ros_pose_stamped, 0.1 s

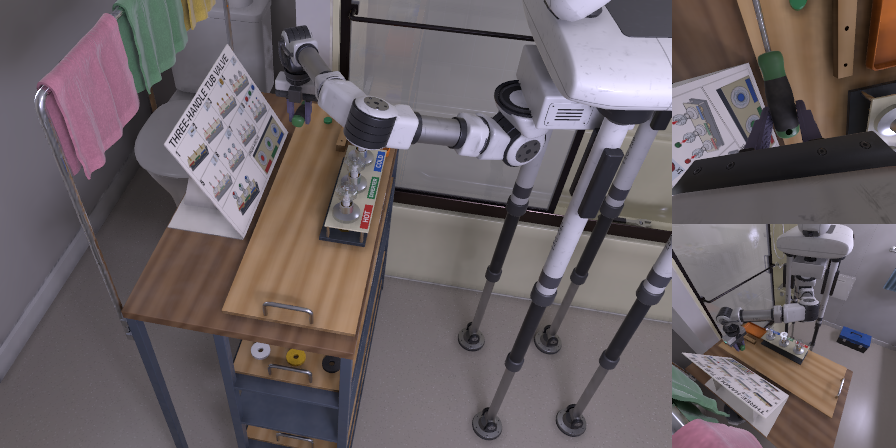R 733 -236 110, 0 0 -100, -98 21 0, 33. Camera 663 1103 1096, -2 -69 -72, -100 1 2
pose: {position: {x: 0.7332, y: -0.2364, z: 0.1104}, orientation: {x: 0.627, y: -0.779, z: -0.001, w: 0.001}}
gripper: {position: 0.0329}

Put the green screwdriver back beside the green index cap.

pose: {position: {x: 0.7332, y: -0.2372, z: 0.0676}, orientation: {x: 0.627, y: -0.779, z: 0.001, w: 0.002}}
gripper: {position: 0.0281}
